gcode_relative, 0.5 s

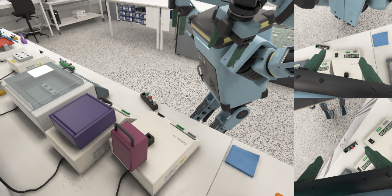R 295 48 391, 0 0 -100, 0 100 0, 110. L 228 323 389, 0 -29 -96, -27 92 -28, 87. Camera 513 783 612, -8 -77 -63, -99 12 -2

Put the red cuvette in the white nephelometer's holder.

T2 G91 G1 X9.2 Y30.1 Z-66.2 A-12.3 B7.6 C13.5 S73.0
